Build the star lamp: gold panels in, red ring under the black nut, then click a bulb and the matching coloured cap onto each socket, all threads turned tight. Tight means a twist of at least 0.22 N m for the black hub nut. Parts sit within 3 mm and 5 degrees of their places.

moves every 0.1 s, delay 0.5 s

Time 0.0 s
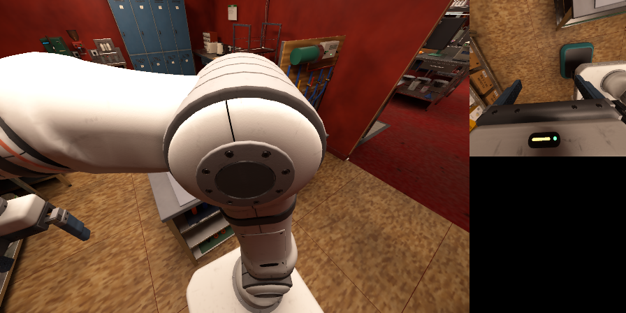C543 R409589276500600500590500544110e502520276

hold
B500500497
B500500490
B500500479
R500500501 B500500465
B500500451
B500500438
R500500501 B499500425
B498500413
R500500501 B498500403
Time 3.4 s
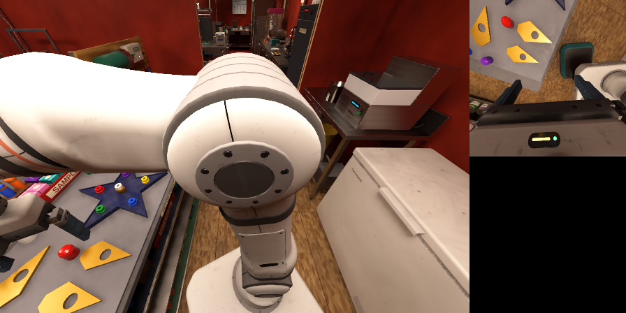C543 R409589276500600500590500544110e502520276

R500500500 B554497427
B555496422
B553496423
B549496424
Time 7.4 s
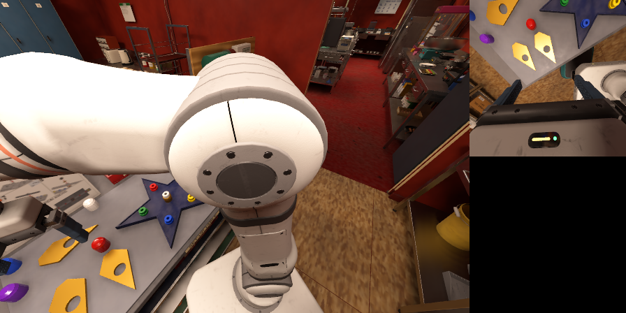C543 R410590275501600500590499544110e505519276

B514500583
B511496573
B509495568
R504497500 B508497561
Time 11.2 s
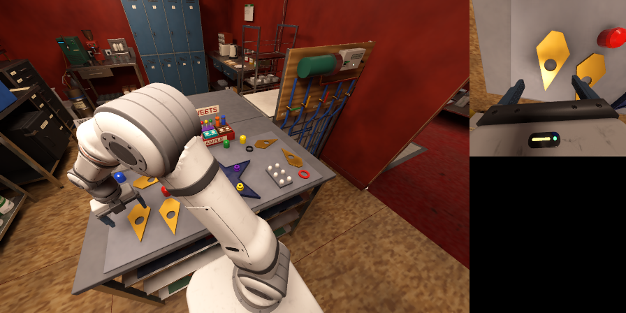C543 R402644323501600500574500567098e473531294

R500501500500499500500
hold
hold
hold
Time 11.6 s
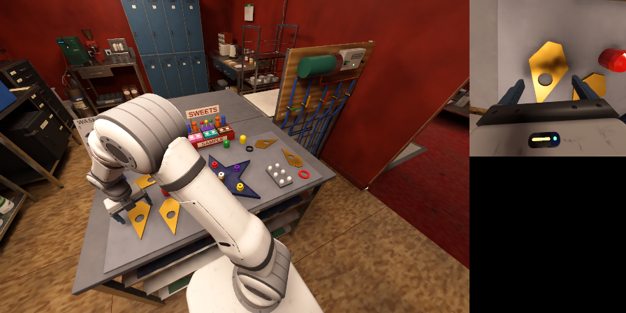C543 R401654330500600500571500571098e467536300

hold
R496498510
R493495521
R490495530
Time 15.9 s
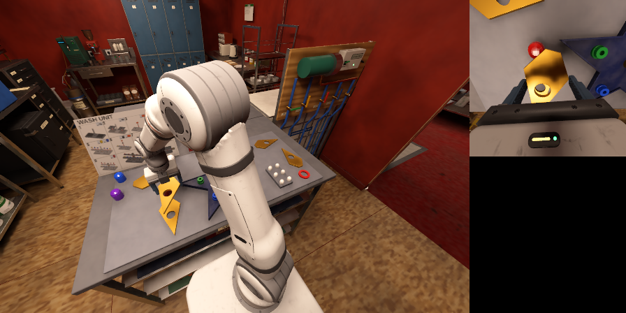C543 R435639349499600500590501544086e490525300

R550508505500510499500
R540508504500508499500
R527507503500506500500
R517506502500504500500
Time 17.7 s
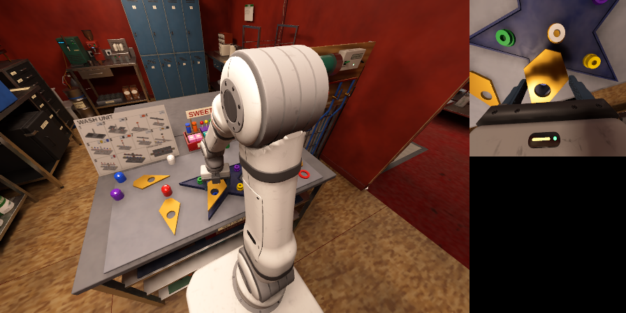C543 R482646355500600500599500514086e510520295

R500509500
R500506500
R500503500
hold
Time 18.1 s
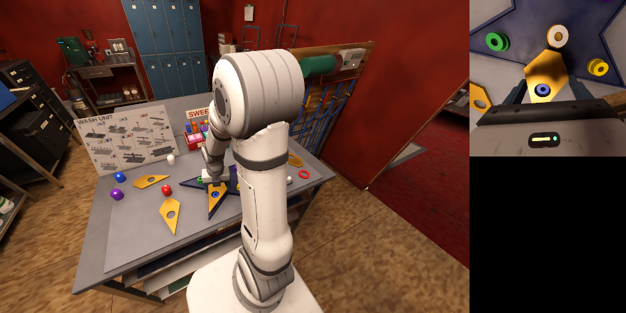C543 R482653356500600500599500513086e507522302

hold
hold
R500500500500500500510
R500500500500500500508
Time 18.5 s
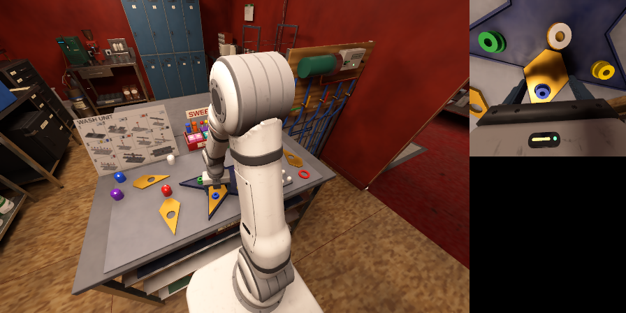C543 R482657356500600500599500513086e505523305

hold
hold
hold
hold
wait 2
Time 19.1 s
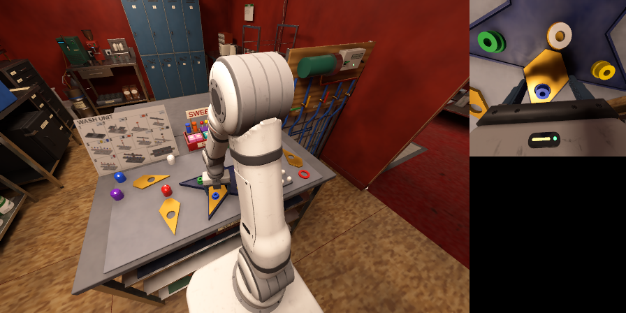C543 R482657356500600500599500513086e505523305

R497489499
R492480497
R477477491
R463483484500501500504
R451491481
R448498479500501500500
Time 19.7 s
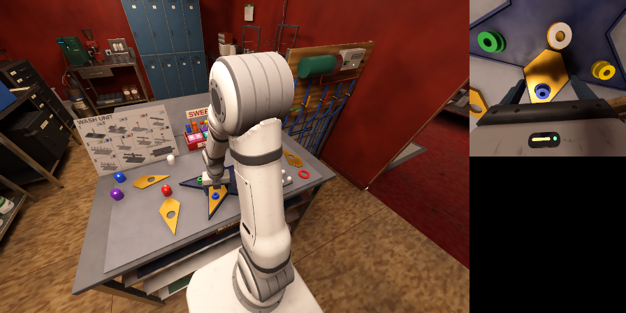C543 R482657356500600500599500513094e505523305

R446503478
R446506478500502501500
R446509478
R448511479
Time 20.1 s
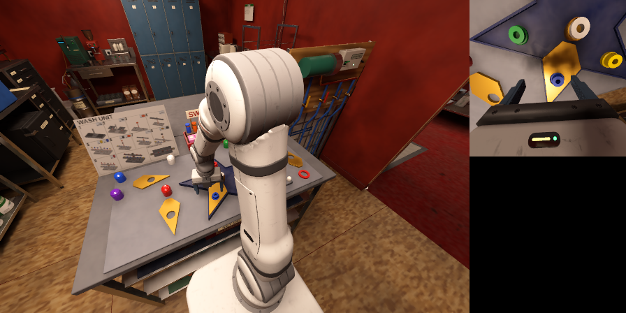C543 R471649351500600500599500512094e506522298

R455512482499501500500
R464512486
R476511491
R485509494
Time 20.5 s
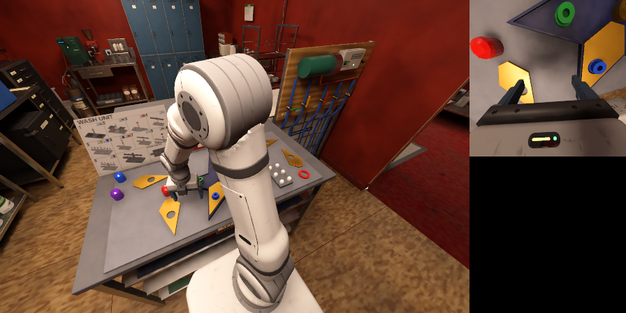C543 R449650343501600501599499510098e497523298

R492506497500500501500
hold
R499502500
hold
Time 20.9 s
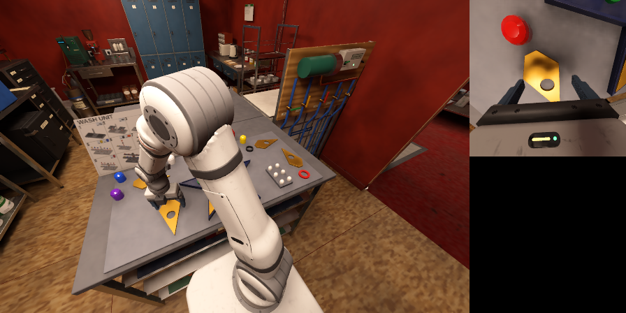C543 R432655336501600500600499509098e485527300

hold
hold
hold
R502503500
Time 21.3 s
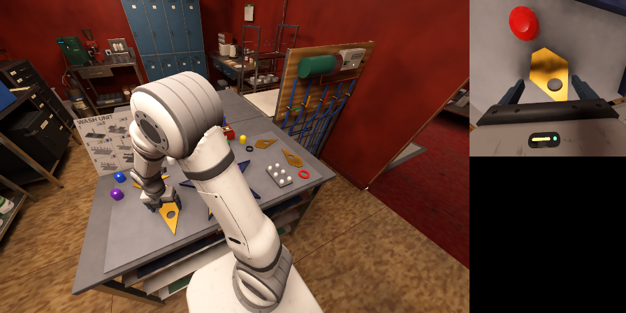C543 R429657335500600500600500509098e481529300

R502507501
R502508501
R500507501500500501492
R500505500
R500503500
R500501500
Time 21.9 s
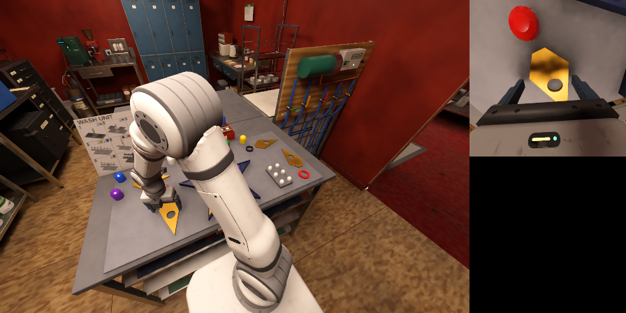C543 R429657335500600500600500509098e481529301

hold
R500500500500500500485
hold
hold
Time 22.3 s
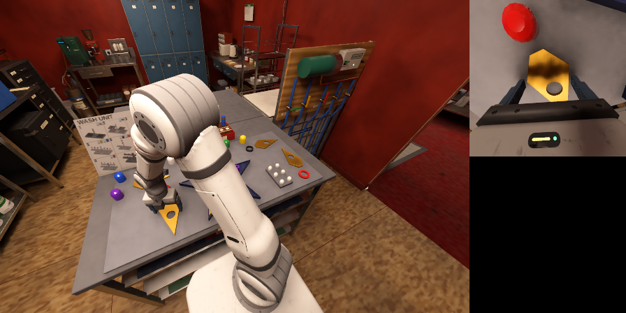C543 R430660335499600500600501509090e480530302

hold
hold
hold
R500493500500502500500
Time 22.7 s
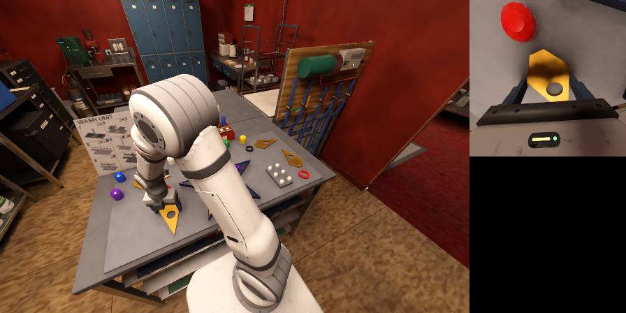C543 R430661335499600500600501509086e479530302

R501485501500506500500
R505475505500517500500
R509471511500528500500
R515472519499535500500
R519476525499537500500
R522481530500538499500
R524486531500538499500
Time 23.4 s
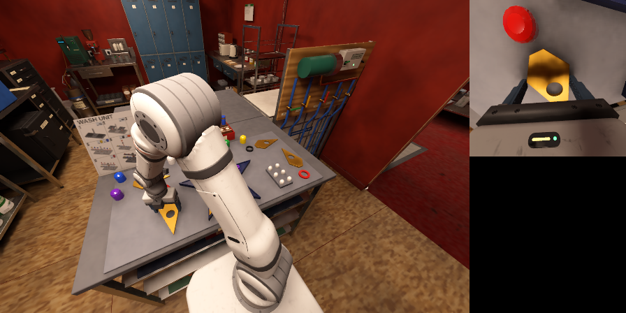C543 R430659335499600500600501508086e481529301

R525490532500538500500
R525492533500538500500
R525494533500538499500
R525497533500538499500
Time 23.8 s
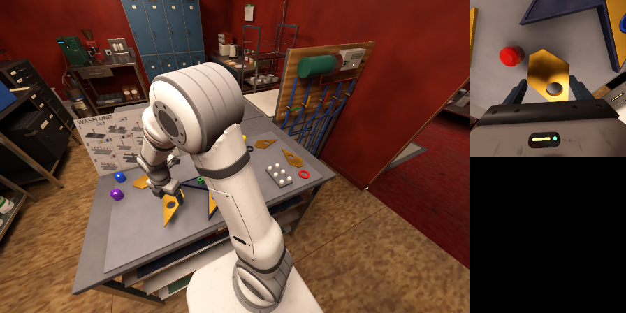C543 R434648341499600500595501468086e489525300

R525499533501539500500
R525500532501538500500
R522502528500532500500
R517504522500526499500
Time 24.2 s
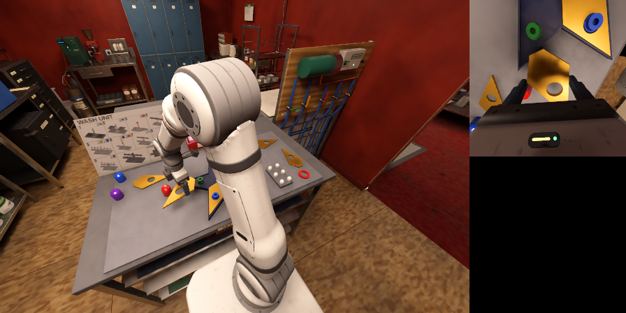C543 R445642355499600500560500420086e494525302

R511505515500518499500
R507505509500512500500
R503504504500507500500
R501502502
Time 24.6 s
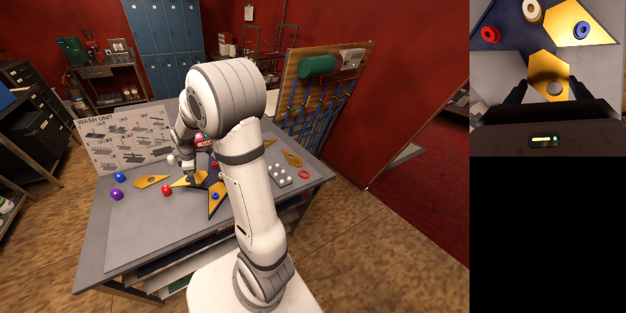C543 R454642367499600500516500401086e497526308

R500500500501501500500
R500500500
hold
hold
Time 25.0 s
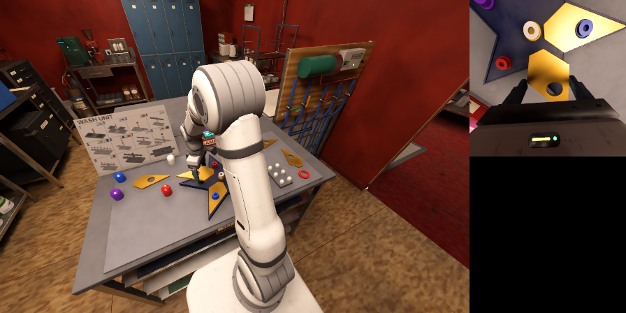C543 R461644376500600499481500402086e498527312

hold
hold
R505507499
R509515498499500500500
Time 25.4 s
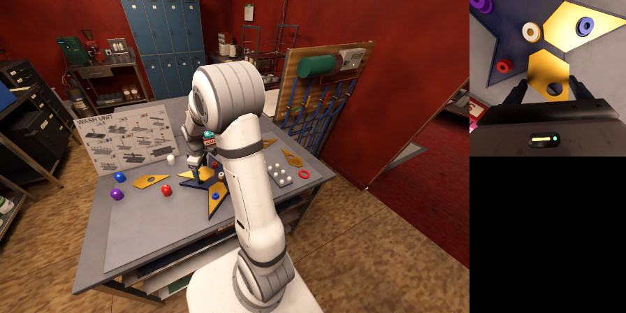C543 R461645376500600500478500403086e497527313

R509519498
R505517499
R502515499
R501513499
R500511499
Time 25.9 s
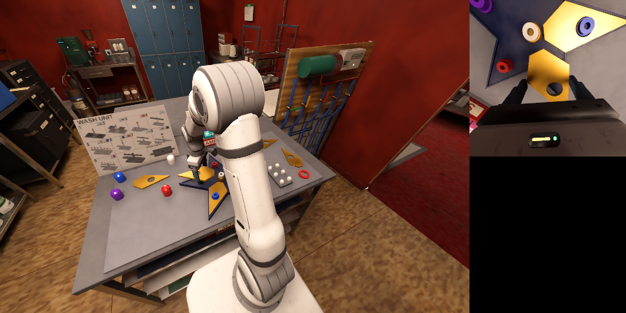C543 R461645376500600500478500403086e498528313

R500509500
R500506500
R500503500
hold
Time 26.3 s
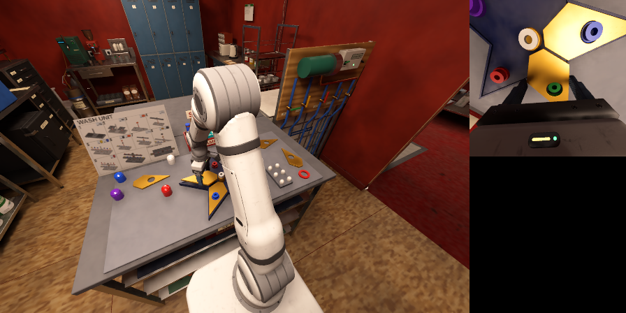C543 R464653375500600499478499403086e496529317

hold
R500500500500500500510
R500500500500500500508
hold
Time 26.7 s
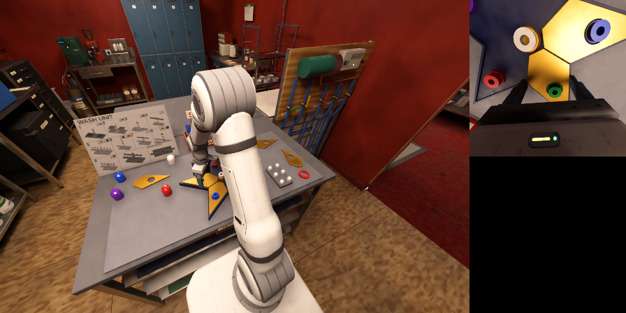C543 R464657375500600499478499403086e495531319

hold
hold
hold
hold
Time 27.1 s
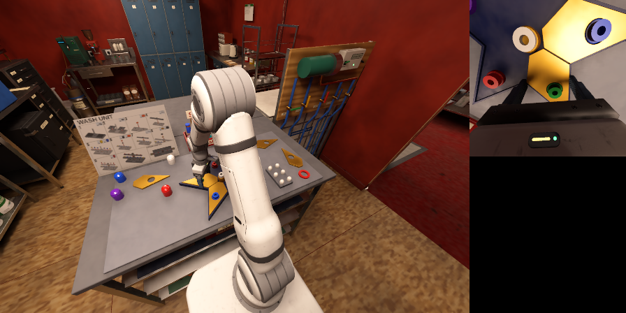C543 R464657375500600500478500403086e495531319

hold
R496491500500499500500
R489482500
R474478500500498500500
R461481499500497500504
R450485500500496500500
R446489499500496500500
R444492499500496500500
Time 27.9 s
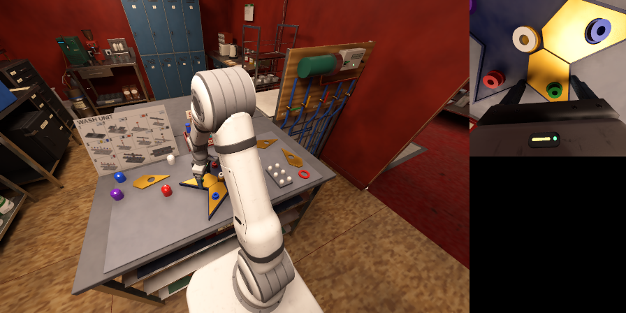C543 R463656375500600499478500402094e495531318

R443494499500496500500
R443496500500496501500
R444498500500496501500
R444501500500496501500
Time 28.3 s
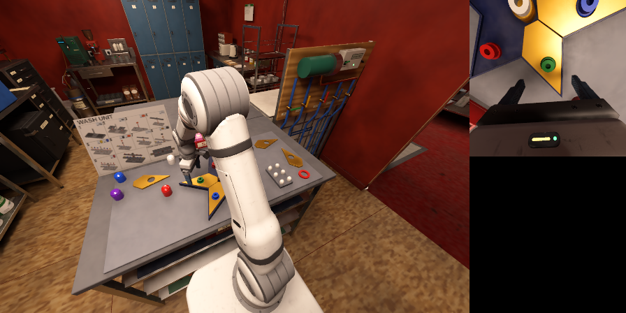C543 R449648375500600500482500402098e491531316

R444504500500496500500
R445509499500496500500
R447513499500496501500
R456517499500496501500
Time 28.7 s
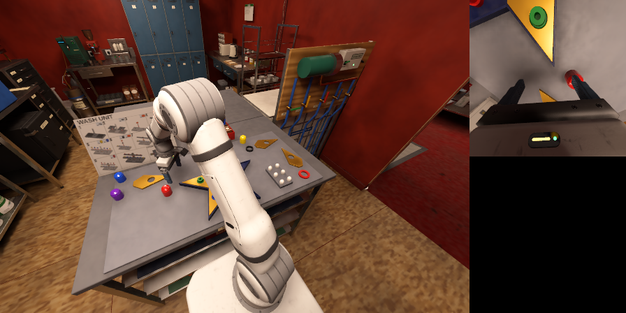C543 R426645375501600500487500401098e479536318

R468519500500497501500
R483518500
R492514500500499501500
R497509500
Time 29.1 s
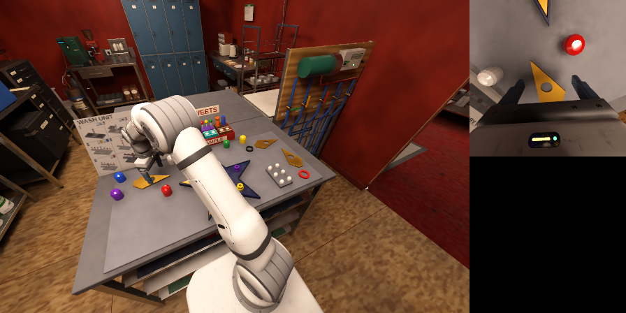C543 R403647375501600500493500400098e466546321

R499505500
hold
hold
hold
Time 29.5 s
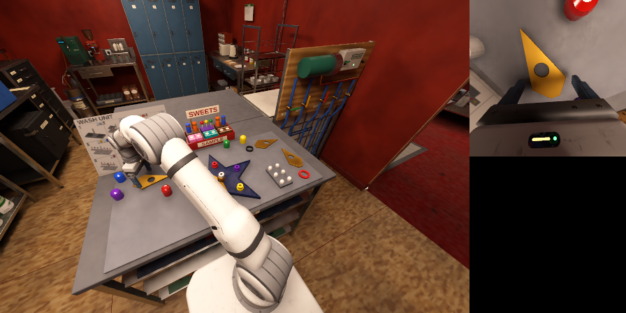C543 R390654375500600500497500400098e456556323

hold
hold
R501503500
R502507500500500499500
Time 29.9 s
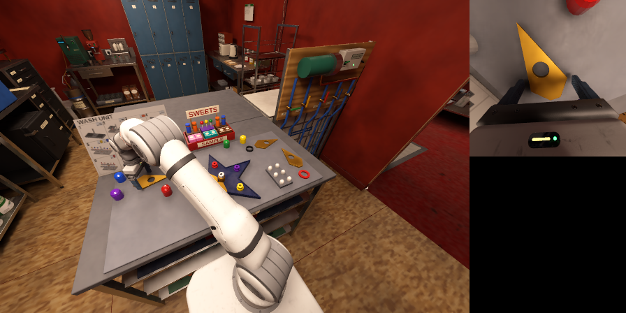C543 R389657375500600500498500400098e455557324

R502509500
R501507500500500500492
R500505500
R500503500
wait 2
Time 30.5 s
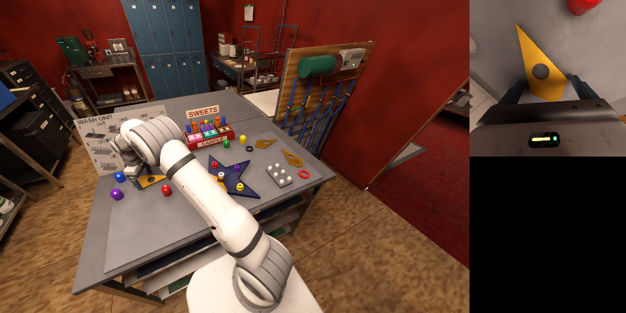C543 R389659375501600500498500400098e455558324

R500499500500500500485
hold
hold
hold
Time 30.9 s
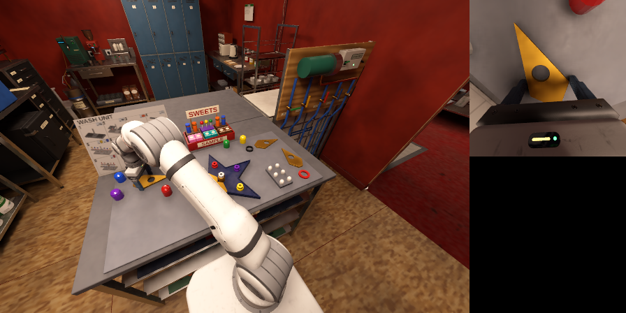C543 R389661375500600500498500400090e455559325

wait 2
R501492500500499500500
R504483500501496500500
R517474503501487500500
R532471507500478500500
R546473511499473500500
